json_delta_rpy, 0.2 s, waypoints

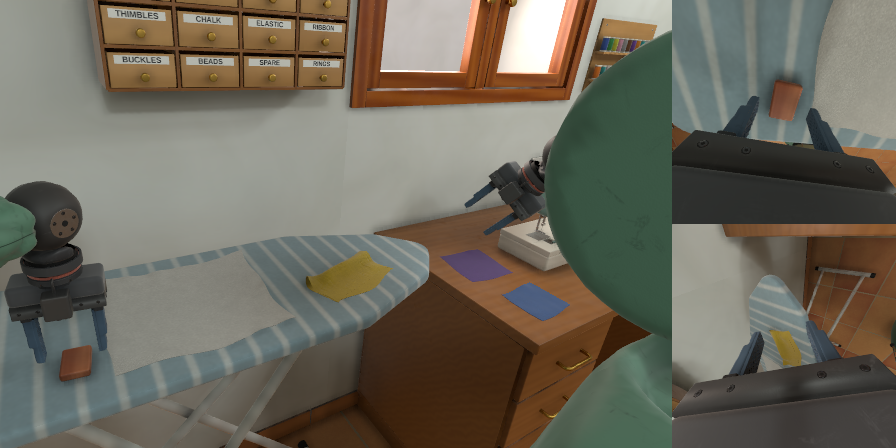R 595 -454 1002, 58 25 -78, -76 -17 -62, 60. L 655 316 899, 0 0 -100, -12 -99 0, 67. Camera 30 278 1353, 76 -50 -41, -52 -85 7

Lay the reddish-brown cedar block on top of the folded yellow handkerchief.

{"right": {"position": {"x": 0.0, "y": 0.3, "z": -0.1}}, "left": {"position": {"x": -0.5, "y": -0.9, "z": -3.0}}}
